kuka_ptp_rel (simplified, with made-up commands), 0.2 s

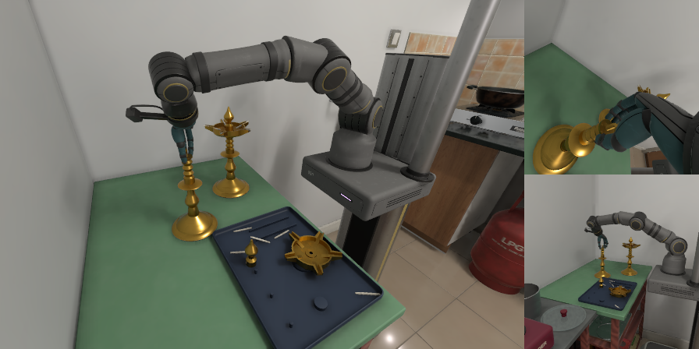R joints -20 53 -35 52 -8 91 106, 565 -70 224, 0 0 -100, -35 -94 0, 26, tips 14 19 105, 18 58 105, 3 58 105. Torso joints 575. Base. Camera 664 483 467, -44 -76 -48, -88 48 4

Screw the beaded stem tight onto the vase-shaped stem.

PTP_REL {A1 -3.65, A2 -10.51, A3 1.09, A4 16.53, A5 -6.92, A6 -18.91, A7 -13.75}
GRIP(31.6)
SET_thumb({thumb_x -0.5, thumb_y -2.5, thumb_z 0.1})
SET_index({index_x 0.0, index_y 2.3, index_z 0.0})
SET_middle({middle_x 0.0, middle_y 1.0, middle_z 0.1})
